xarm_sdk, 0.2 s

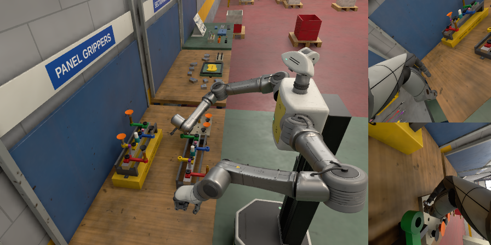R 677 -250 67, -43 -30 -85, 62 -78 -4, 1, tips 17 39 134, 17 64 136, 7 49 67, -11 46 60. L 503 552 333, 0 0 -100, -98 20 0, 26, tips 14 -21 134, 16 -80 136, 7 -47 80, -11 -44 71. Base. Camera 372 1093 1134, 18 -79 -58, -98 -19 -5
right.set_servo_cartesian([676.5, -250.1, 66.8, -177.4, 31.8, 40.0])
right.set_gripper_position(10)
right.move_thumb(16.6, 38.8, 133.9)
right.move_index(17.2, 63.7, 136.0)
right.move_middle(6.9, 48.9, 67.3)
right.move_ring(-10.7, 46.3, 60.0)
left.set_servo_cartesian([502.6, 551.7, 332.6, 179.9, 0.0, -101.6])
left.set_gripper_position(215)
left.move_thumb(13.8, -21.2, 133.9)
left.move_index(16.4, -80.4, 135.6)
left.move_middle(6.8, -46.8, 79.8)
left.move_ring(-10.9, -43.7, 71.4)
base.move(0.0, 0.0, 0.0)

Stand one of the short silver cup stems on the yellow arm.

right.set_servo_cartesian([677.7, -248.2, 97.7, -177.4, 30.4, 41.0])
right.set_gripper_position(0)
right.move_thumb(20.6, 68.4, 120.0)
right.move_index(23.4, 31.7, 121.1)
right.move_middle(6.8, 48.9, 67.2)
right.move_ring(-10.7, 45.5, 60.7)
left.set_servo_cartesian([502.6, 551.6, 332.6, 179.9, 0.0, -101.6])
left.move_thumb(13.6, -20.8, 134.4)
left.move_index(15.8, -80.1, 135.6)
left.move_middle(6.8, -46.6, 79.8)
left.move_ring(-10.9, -43.9, 71.0)
